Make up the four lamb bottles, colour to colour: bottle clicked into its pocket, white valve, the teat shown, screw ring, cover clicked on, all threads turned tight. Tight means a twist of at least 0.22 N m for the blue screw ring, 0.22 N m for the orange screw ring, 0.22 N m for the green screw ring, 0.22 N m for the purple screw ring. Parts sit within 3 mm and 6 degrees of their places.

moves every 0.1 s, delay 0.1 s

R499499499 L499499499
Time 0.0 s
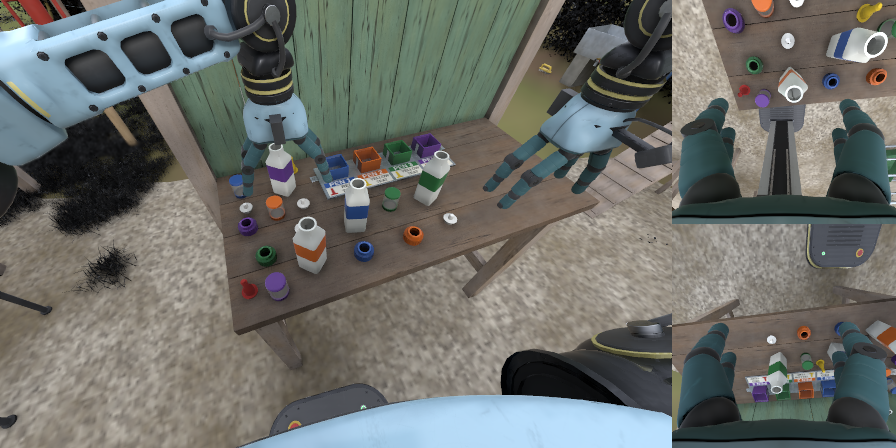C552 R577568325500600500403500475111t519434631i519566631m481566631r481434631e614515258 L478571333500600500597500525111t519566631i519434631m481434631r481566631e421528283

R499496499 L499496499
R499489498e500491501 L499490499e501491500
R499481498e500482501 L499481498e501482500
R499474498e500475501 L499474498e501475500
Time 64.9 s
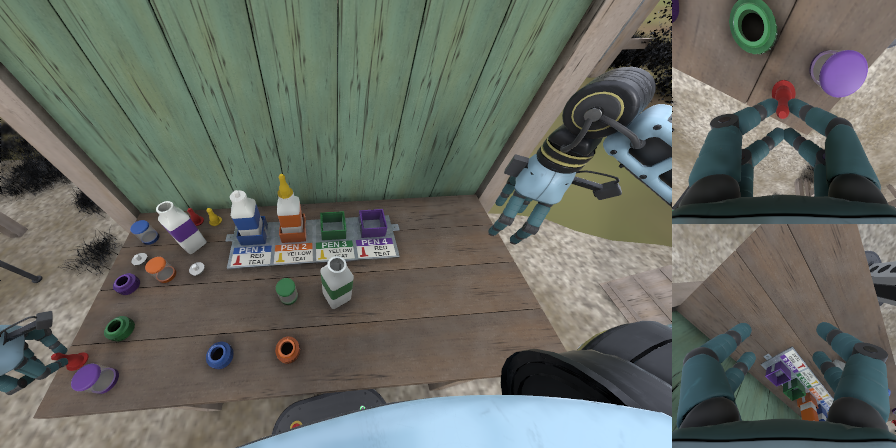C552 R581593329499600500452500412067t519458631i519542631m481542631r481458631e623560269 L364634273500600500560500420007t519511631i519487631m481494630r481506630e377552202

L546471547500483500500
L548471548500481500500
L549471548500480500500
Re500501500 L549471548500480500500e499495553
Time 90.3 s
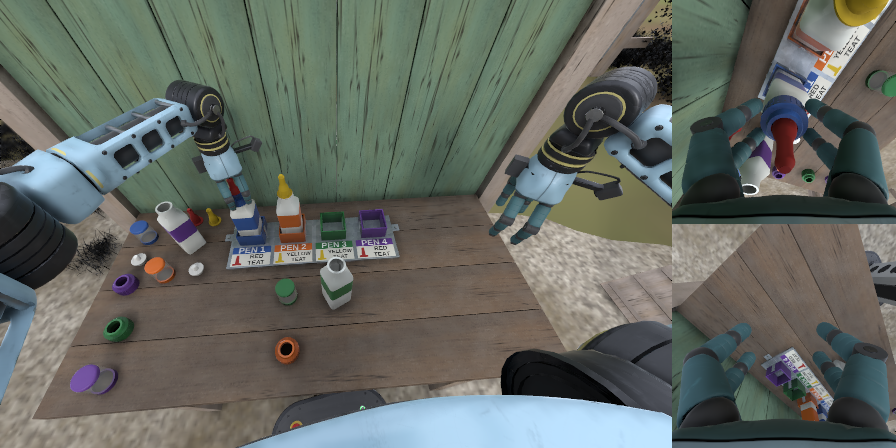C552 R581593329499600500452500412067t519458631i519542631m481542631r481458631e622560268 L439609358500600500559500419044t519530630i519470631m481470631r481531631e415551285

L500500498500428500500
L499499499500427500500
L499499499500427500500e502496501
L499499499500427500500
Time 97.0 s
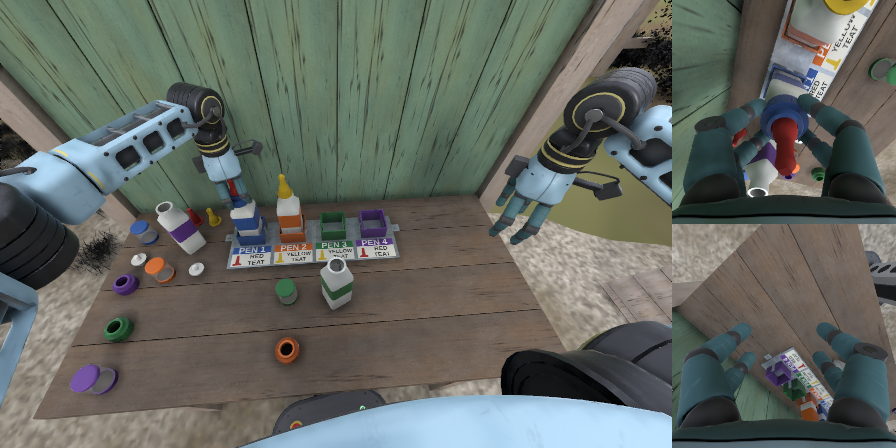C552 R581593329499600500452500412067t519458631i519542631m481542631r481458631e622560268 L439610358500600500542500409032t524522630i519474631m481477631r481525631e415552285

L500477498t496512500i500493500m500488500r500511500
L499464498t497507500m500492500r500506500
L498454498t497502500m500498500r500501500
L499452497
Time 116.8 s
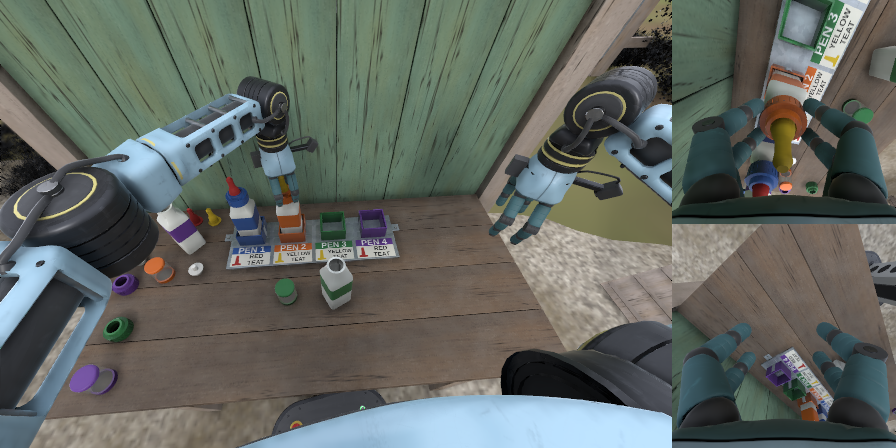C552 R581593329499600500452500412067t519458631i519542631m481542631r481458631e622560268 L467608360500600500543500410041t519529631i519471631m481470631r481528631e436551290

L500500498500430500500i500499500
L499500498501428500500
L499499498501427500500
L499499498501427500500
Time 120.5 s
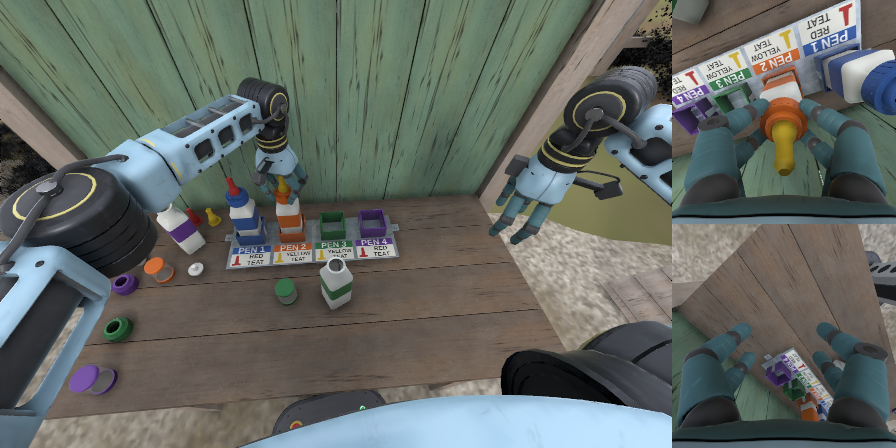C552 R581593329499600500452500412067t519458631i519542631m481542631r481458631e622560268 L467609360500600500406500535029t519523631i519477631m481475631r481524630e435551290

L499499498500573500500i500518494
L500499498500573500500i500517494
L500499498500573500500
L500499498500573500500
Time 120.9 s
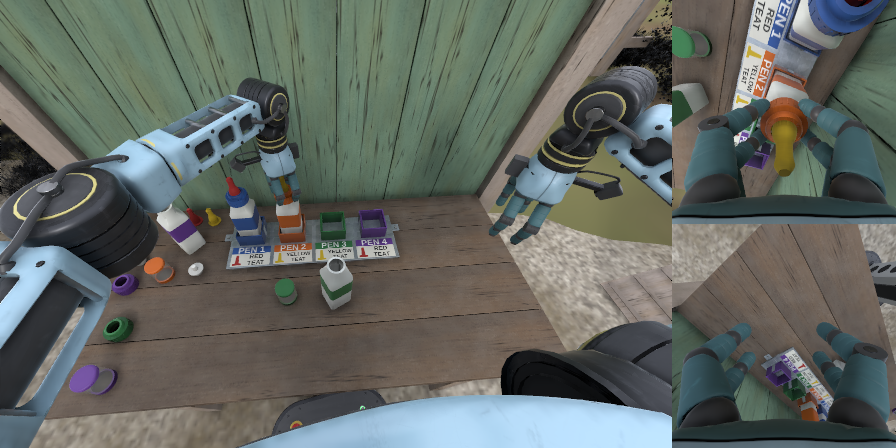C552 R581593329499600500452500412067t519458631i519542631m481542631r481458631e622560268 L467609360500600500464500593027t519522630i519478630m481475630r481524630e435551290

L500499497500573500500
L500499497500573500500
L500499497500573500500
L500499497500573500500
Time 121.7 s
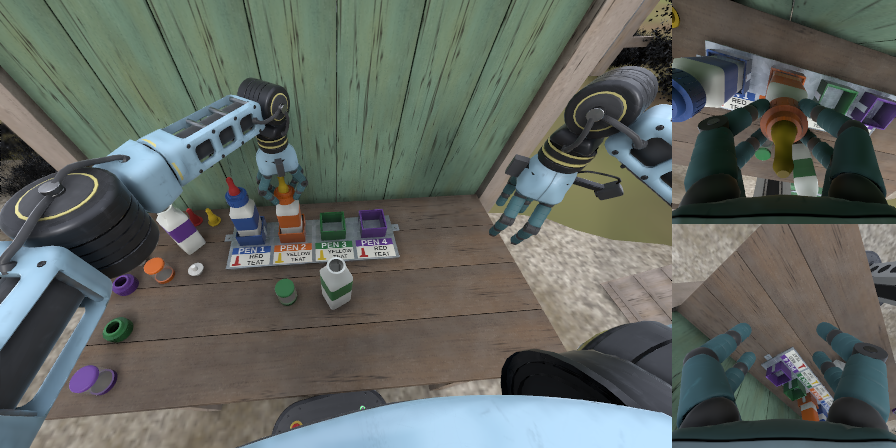C552 R581593328499600500452500412067t519458631i519542631m481542631r481458631e622560267 L467609360500600500597500524028t519522630i519478630m481475630r481524630e436552290

L499499496500573500500
L499499496500573500500
L499499496500574500500
L499499496500570500500
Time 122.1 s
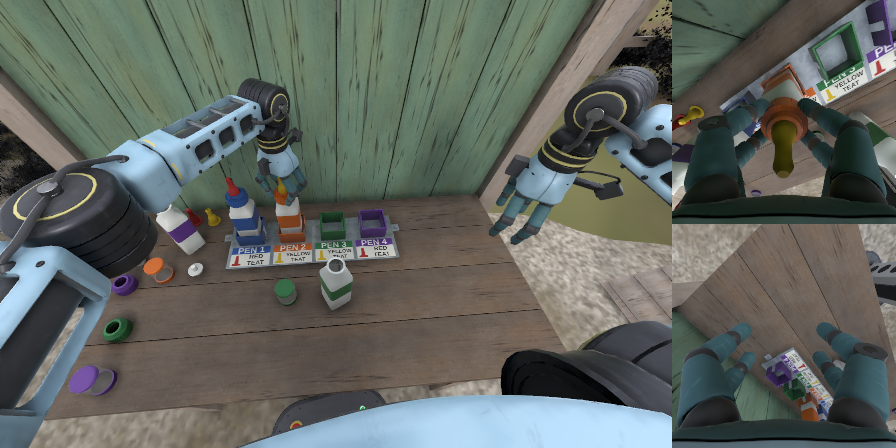C552 R581593328499600500452500412067t519458631i519542631m481542631r481458631e622560267 L467609360500600500582500443027t520521630i519478630m481476630r481524630e435552290

L498499496500551500500t498492498i501519493m501517495r501480493
L499499497500529499500i501521493m501515495r501480493
Li501522493m501513496r501484495
Li501521493m501512496r501484495
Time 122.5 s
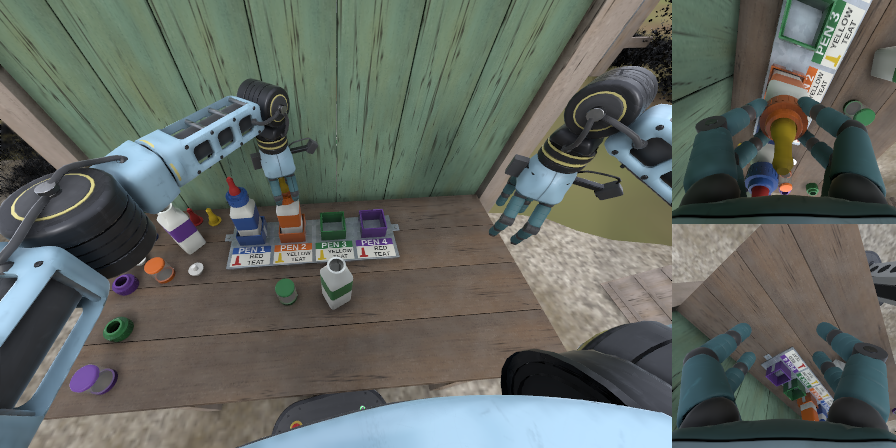C552 R581593328499600500452500412067t519458631i519542631m481542631r481458631e622560268 L467609360500600500535500406029t521521630i519475631m481479630r481522630e435552290

Li501522492m501512496r501484494
Lt496492497i501522492m501512496r501484494
Lt499496499i501512497m501506498r501492498
L500498498t501500500i500499500m500501500r500500501
Lt500502500i500498500m500498500r500502500
L500498498t499504500i500496500m500496500r500504500
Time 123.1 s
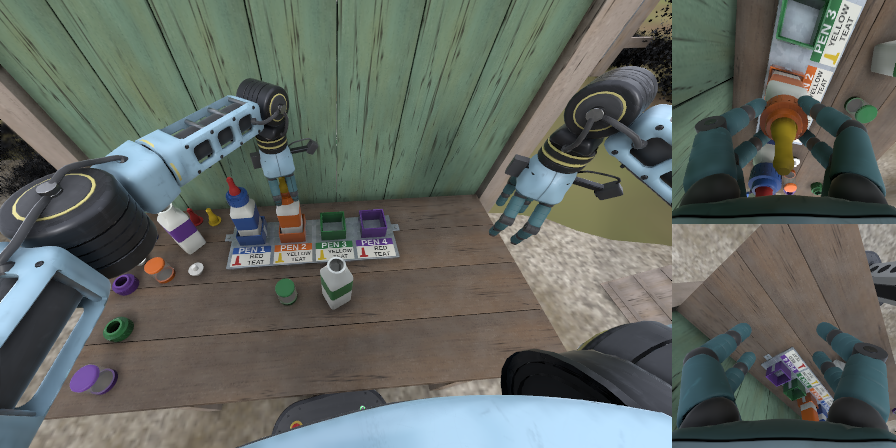C552 R581593329499600500452500412067t519458631i519542631m481542631r481458631e622560268 L467609360500600500532500405031t523521630i519474631m481479630r481523631e435552290

L500493498t499508500i500494500m500492500r500507500
L500483498t498509501i500494500m500492501
L500470498t497506501i500498500m500492501
L499458498m500496500
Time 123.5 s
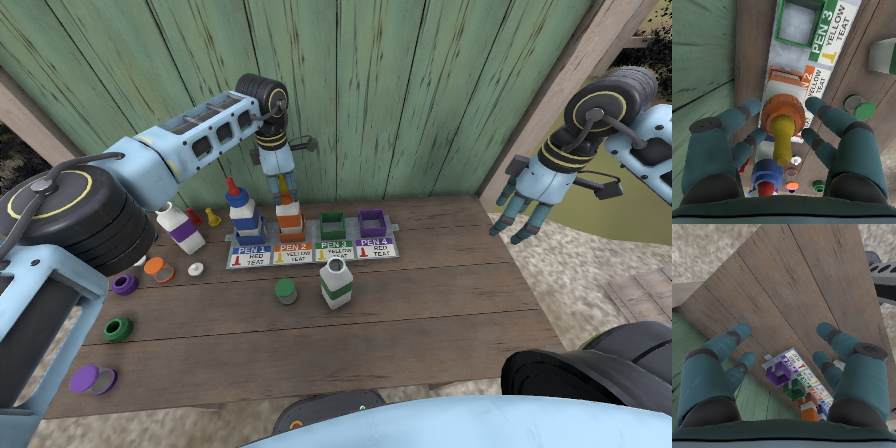C552 R581593329499600500452500412067t519458631i519542631m481542631r481458631e622560268 L467606360500600500531500405046t521530631i519468631m481471631r481529631e435551290

L498454497t498500500m500499500
L496455495m500501500r500501500
L490463489500502500500
L480473481500503500500
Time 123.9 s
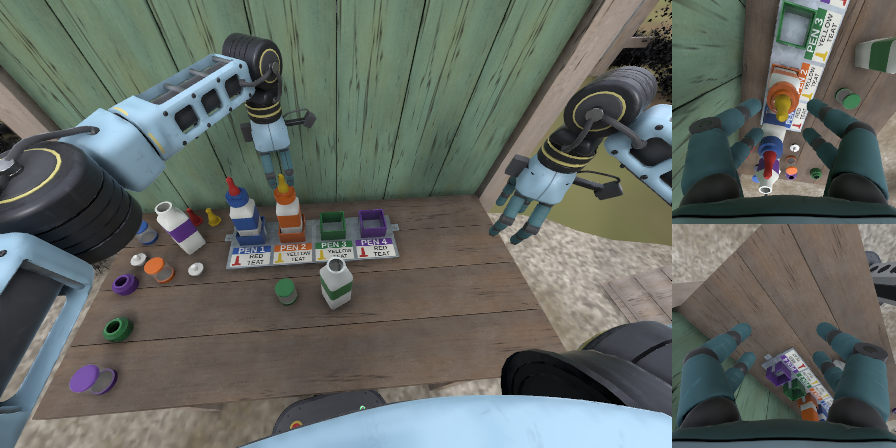C552 R581593329499600500452500412067t519458631i519542631m481542631r481458631e622560268 L467591360500600500530500405046t518531631i519469631m481468631r481530631e435544290

L468482470499505500500
L458488459499507500500
L451491450499509500500
L447493446499510500500
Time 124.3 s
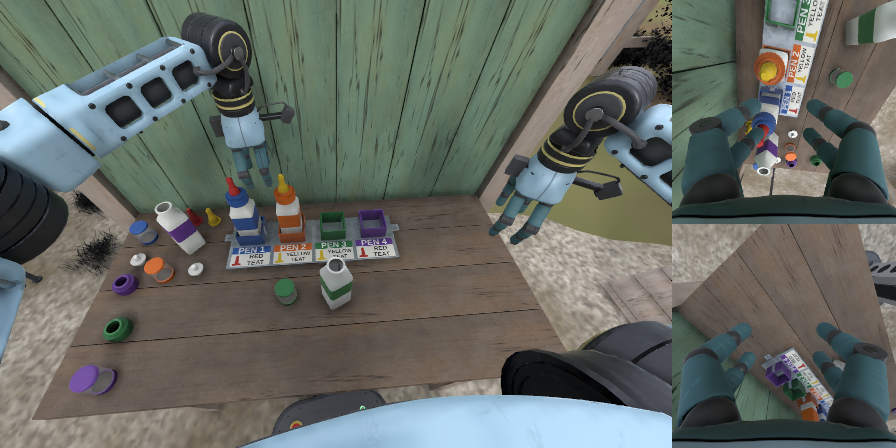C552 R581593329499600500452500412067t519458631i519542631m481542631r481458631e622560268 L457585350500600501524500403046t518531631i519469631m481469631r481531631e419541286

L449494448499510500500
L454495453499509500500
L461496460499507500500
L468497468
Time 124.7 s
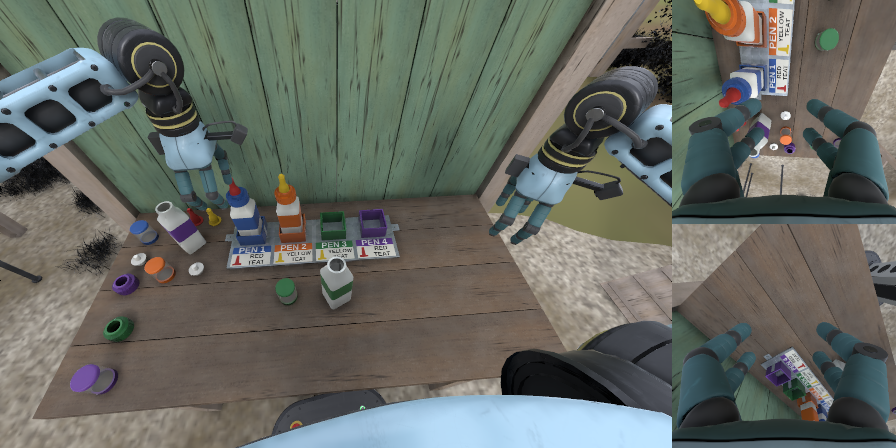C552 R581593329499600500452500412067t519458631i519542631m481542631r481458631e622560268 L441583334500600501513501401046t518531631i519469631m481469631r481531631e398541274

L477498477
L487499487499501500500
hold
hold
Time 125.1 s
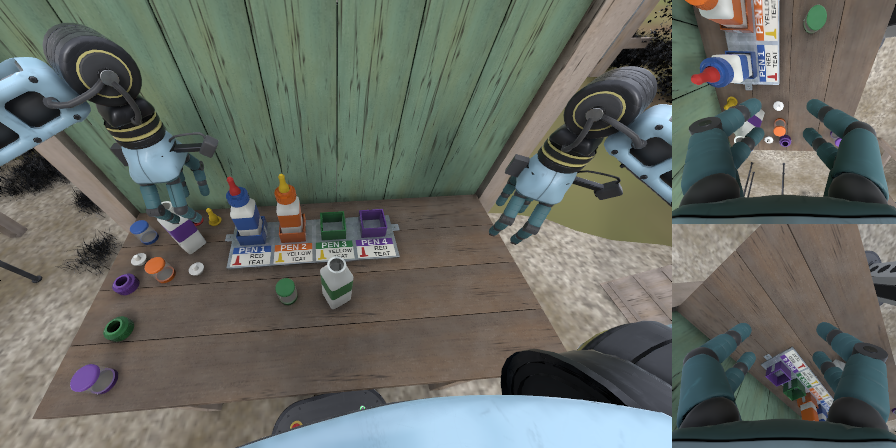C552 R581593329499600500452500412067t519458631i519542631m481542631r481458631e622560268 L434582327500600501510501401046t518531631i519469631m481469631r481531631e390542266

hold
hold
hold
B504499496
B514494484
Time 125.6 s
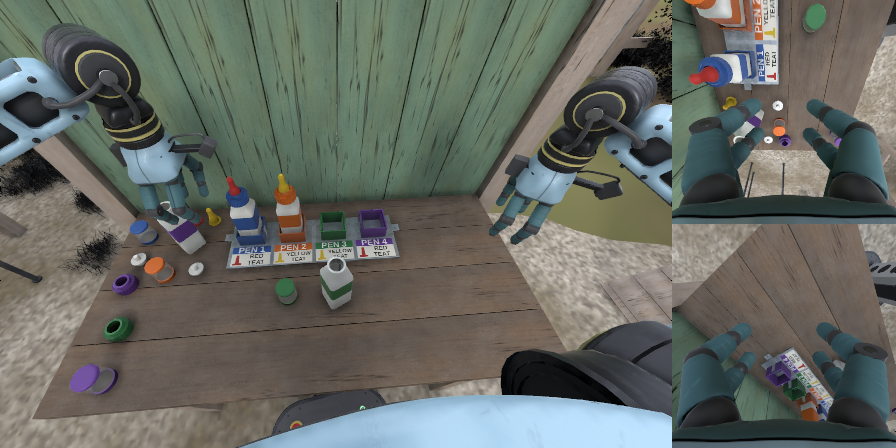C552 R581593329499600500452500412067t519458631i519542631m481542631r481458631e622560268 L434582326500600500510500401046t518531631i519469631m481469631r481531631e389542265

B527488469
B537483459
B540481456
B535483460
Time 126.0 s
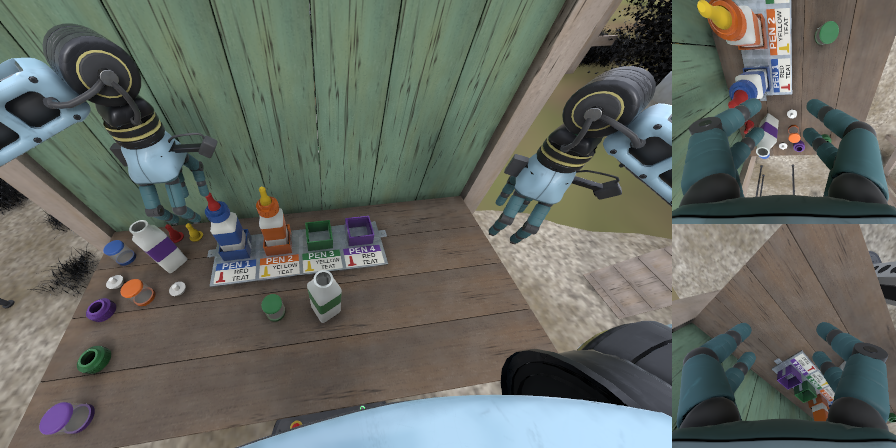C552 R581592329500600500452500412067t519458631i519542631m481542631r481458631e623560270 L434582327500600501510501401046t518531631i519469631m481469631r481531631e390542267

B525489472
B511496488
hold
hold
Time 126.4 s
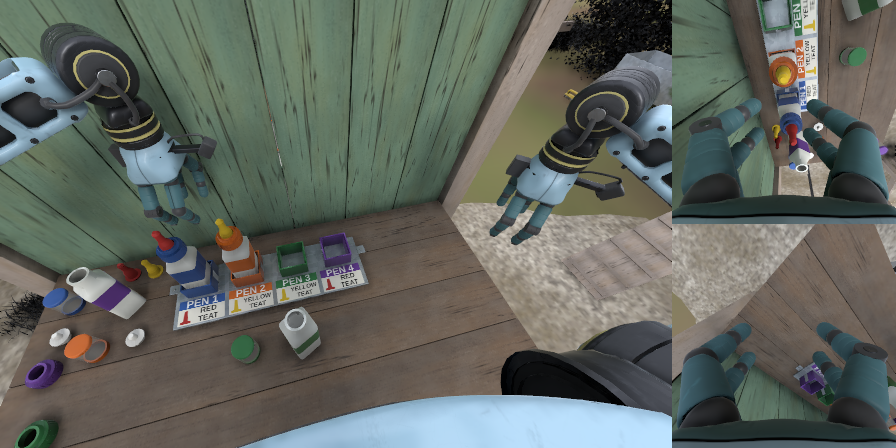C553 R581593327499600500452499412067t519458631i519542631m481542631r481458631e621561265 L433582325500600500510500401046t518531631i519469631m481469631r481531631e388542262

hold
hold
hold
hold
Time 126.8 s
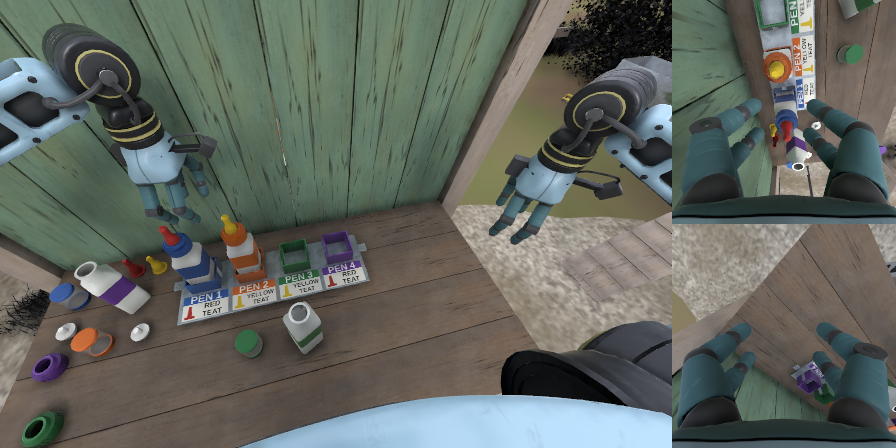C552 R581593329499600500452500412067t519458631i519542631m481542631r481458631e623560269 L434582327500600500510500401046t518531631i519469631m481469631r481531631e390542266

L499499497500500500500
hold
hold
hold
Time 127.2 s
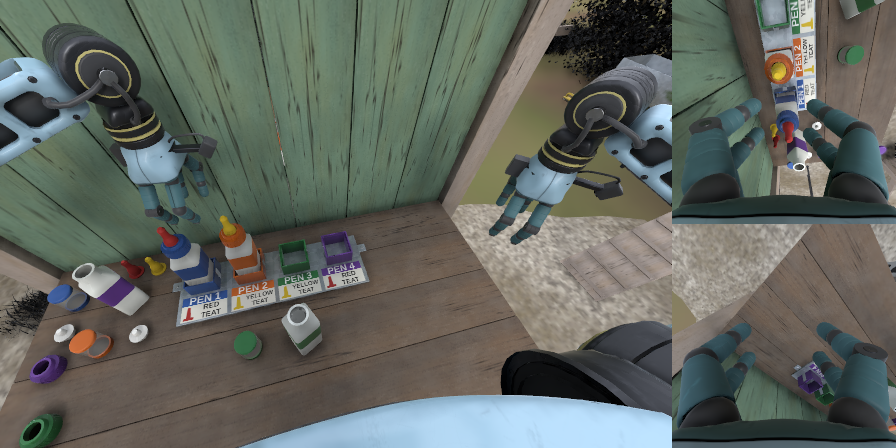C552 R581593329499600500452500412067t519458631i519542631m481542631r481458631e622560268 L434582326500600500510500401046t518531631i519469631m481469631r481531631e389542266

L509503492500499500500t500506500i500494500m500494500r500507500
L519506483500496500500t500511500i500489500m500489500r500511500
L533510471500491500500r500510500
L544514463500485500500i500494500
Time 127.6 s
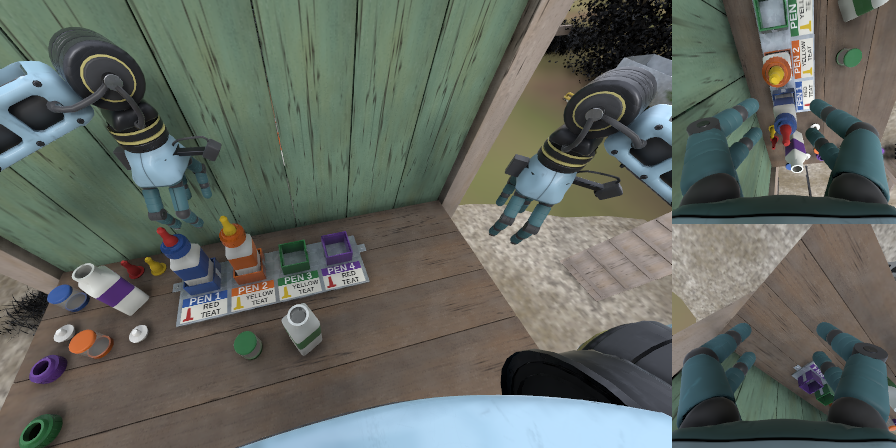C552 R581593329499600500452500412067t519458631i519542631m481542631r481458631e622560268 L436583324500600500512500401056t518537631i519464631m481464631r481536631e389542265

L553517457500480500500
L558519453500477500500
L560520450500475499500
L561520449500475499500e521502521
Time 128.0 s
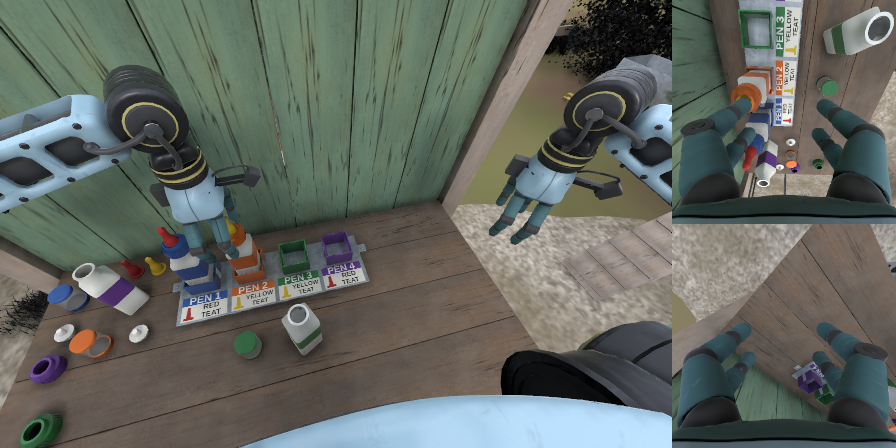C552 R581593329499600500452500412067t519458631i519542631m481542631r481458631e622560268 L453589312499600500531501405067t518542631i519458631m481458631r481541631e391544268

L558520451499476499500e527500524
L554520454499478499500
L545520462499483499500
L535521469500488499500
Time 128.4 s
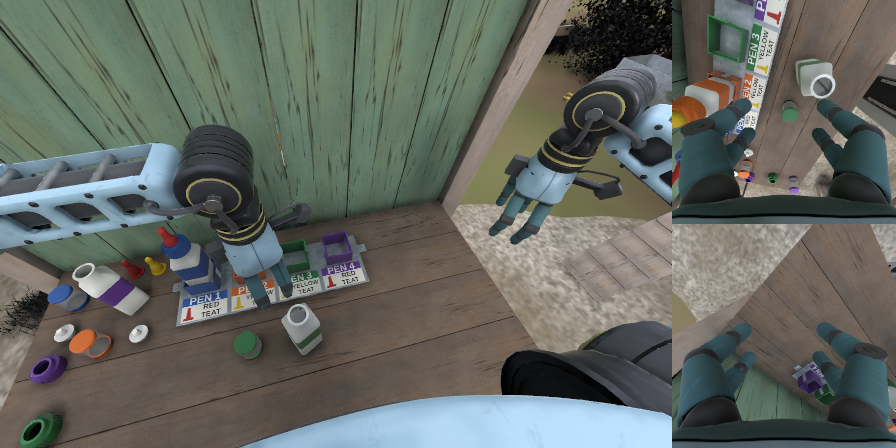C552 R581593329499600500452500412067t519458631i519542631m481542631r481458631e622560268 L473596297499600500556501417067t518542631i519458631m481458631r481541631e400544276

L522521480
L511521489500497499500
L504514495
hold
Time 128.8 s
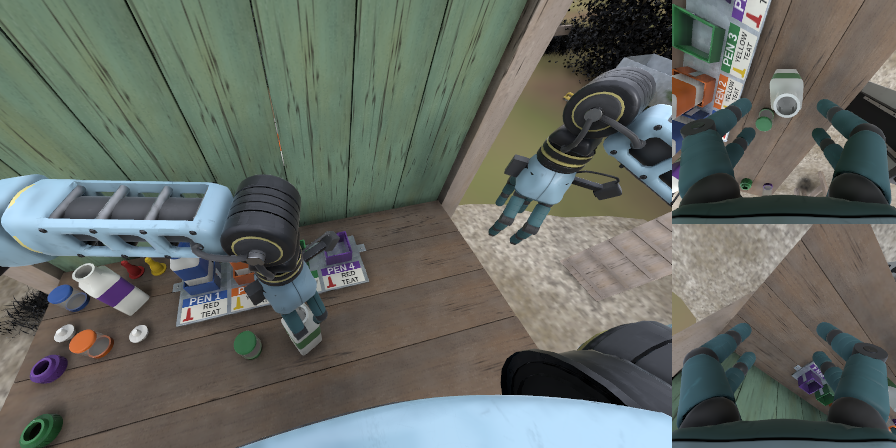C552 R581593329499600500452500412067t519458631i519542631m481542631r481458631e622560268 L482604289499600500565501424067t518542631i519458631m481458631r481542631e407547281

L500502499500500499500
hold
L499500499
hold
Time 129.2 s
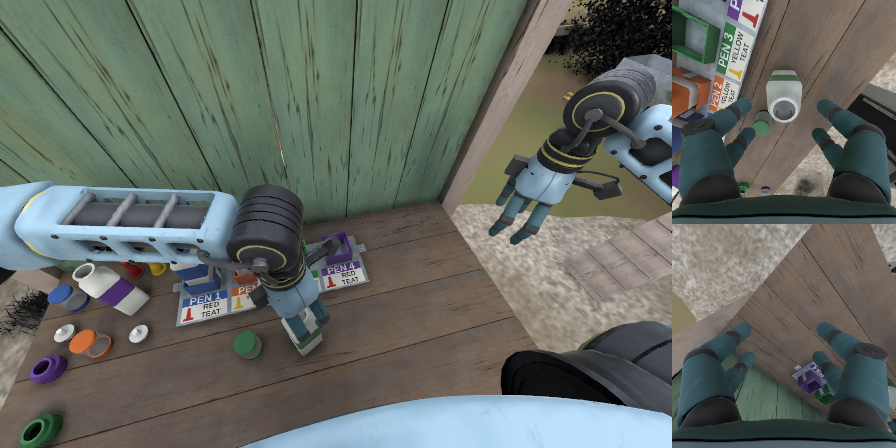C552 R581593329499600500452500412067t519458631i519542631m481542631r481458631e622560268 L483605289500600500565500424067t518542631i519458631m481458631r481542631e407547281

hold
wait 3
L499512499
L500525499
L499538499
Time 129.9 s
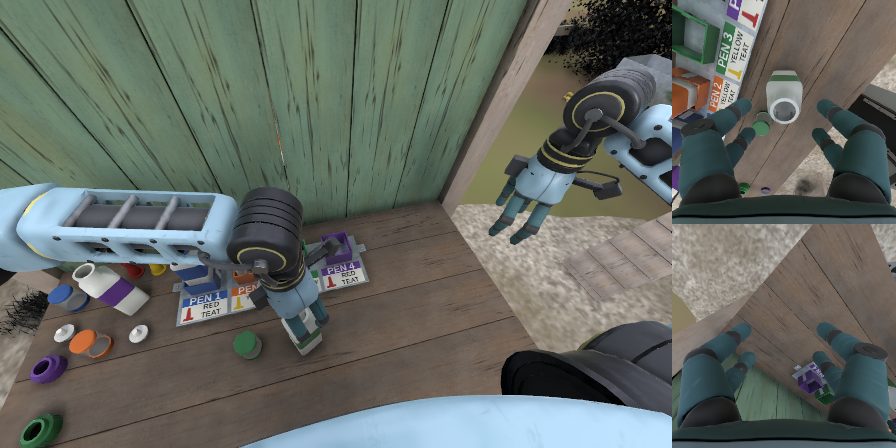C552 R581593329499600500452500412067t519458631i519542631m481542631r481458631e622560268 L483608289500600500565500424067t518542631i519458631m481458631r481541631e407549281

L500544499
L499541499
L499533498
L499520498
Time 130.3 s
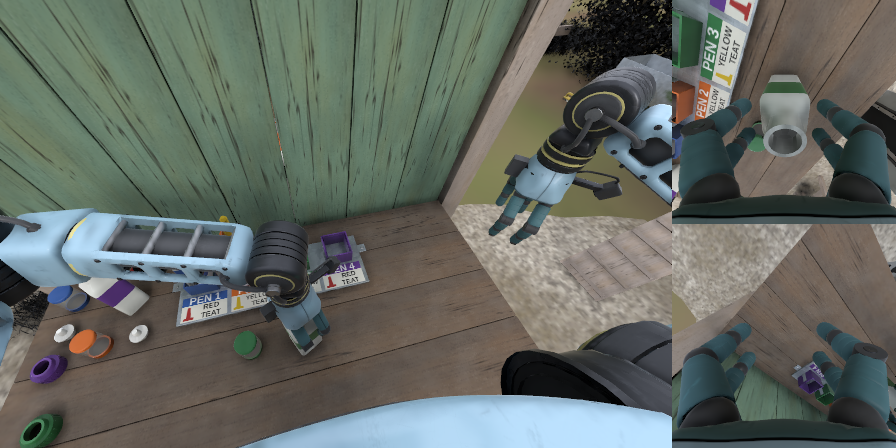C552 R581593329499600500452500412067t519458631i519542631m481542631r481458631e622560268 L483621289500600499565500424067t518542631i519458631m481458631r481541631e407554281

hold
hold
hold
hold
Lt500488500i500512500m500512500r500488500
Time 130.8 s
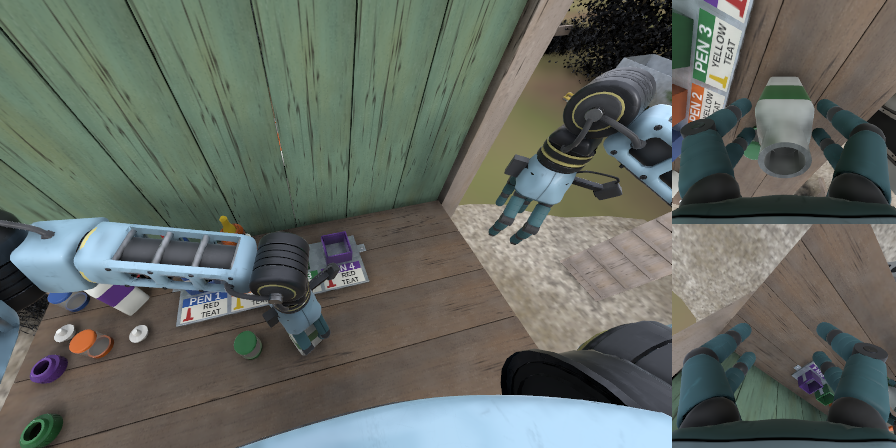C552 R581593329499600500452500412067t519458631i519542631m481542631r481458631e622560268 L483624289500600500565500424067t518542631i519458631m481458631r481542631e408557281

hold
Lt500488500i500512500m500512500r500488500
Lt500497499i500506499m500505499r500495499
Lt500488498i500520496m500520496r500481496
Lt500479494i500534489m500533490r500468490
L499494500500499500500t500477493i500537487m500536487r500465487
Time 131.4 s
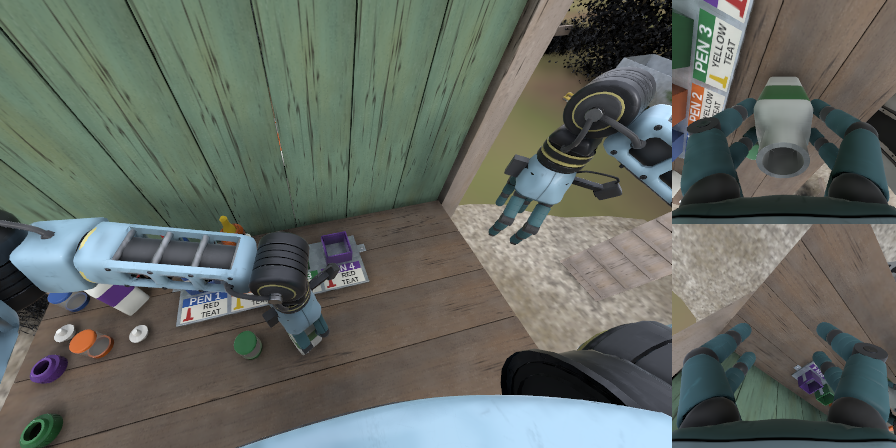C552 R581593329499600500452500412067t519458631i519542631m481542631r481458631e622560268 L483624289500600500565500424051t518533631i519466631m481466631r481533631e408557281

L499484502501498500500
L497474510501492500500r500466488
L494469522501483500500
L491470537500472500500
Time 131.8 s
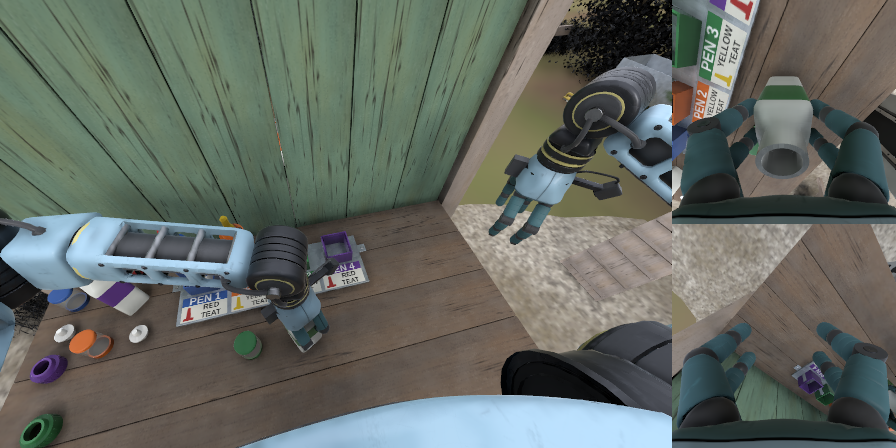C552 R581593329499600500452500412067t519458631i519542631m481542631r481458631e622560268 L482619291500600501569500428049t518532630i519466631m481467631r481532631e407554281

L487473552500461499500
L485477563500454499500
L483480569500450500500
L483482568500451500500
